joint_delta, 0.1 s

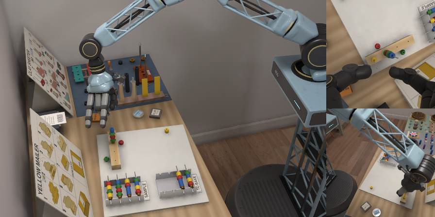R joints 18 58 18 68 -2 65 -71, 851 -57 163, -15 25 -96, 44 88 16, 31, tips 0 -29 158, 30 124 158, 0 26 160, -30 125 157. Torso joints 585. Camera 841 1237 1228, -12 -76 -63, -99 16 0

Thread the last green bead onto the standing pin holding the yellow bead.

R480495514465482556462499t500500500i500501499m500500500r500500501
